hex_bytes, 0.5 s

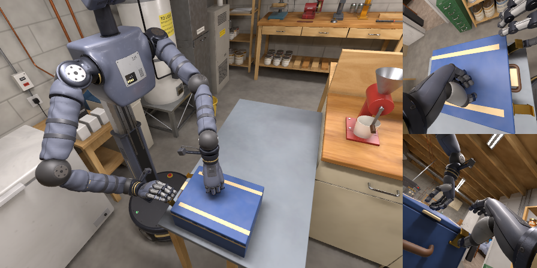R -181 709 464, 83 38 -42, 34 -93 -16, 82, tips 15 -2 125, 21 95 125, 4 96 125, -13 97 122, -28 97 106. L -28 714 521, -3 94 34, -9 -35 93, 20, tips 15 -29 124, 21 -64 125, 4 -65 125, -13 -65 122, -28 -67 109. Base. Camera 854, -6 64 77, 100 9 0

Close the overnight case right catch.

7FF89584F80080080025A8017F37F18008008008008008008008008008008008008008008008008008009F48008008008067F1804800800800800800800800800800800800800
